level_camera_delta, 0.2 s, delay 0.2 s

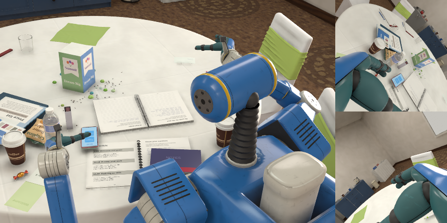R 166 678 1475, -73 16 66, 67 0 74, 96, tips 15 -12 123, 21 106 124, 4 106 125. L -272 839 1110, 50 19 85, 82 -42 -39, 96, tips 15 12 123, 21 -106 124, 4 -106 125. Base. Camera 1198, 1 55 83, 100 -3 0

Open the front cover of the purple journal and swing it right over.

R506499500500500501500 L505498500500500501500 B501500499
